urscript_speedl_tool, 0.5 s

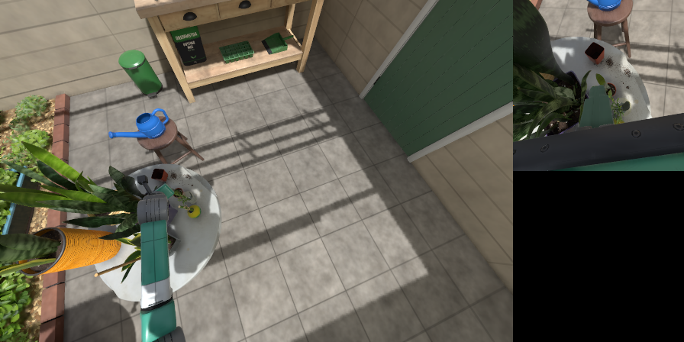R -401 680 180, -44 75 48, 74 0 68, 0. Camera 1527, 0 93 36, 100 0 0

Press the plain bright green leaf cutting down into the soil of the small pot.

speedl(in_tool([0.004, 0.001, 0.003, 0.00, 0.00, 0.00]), a=5)
rq_move(254)
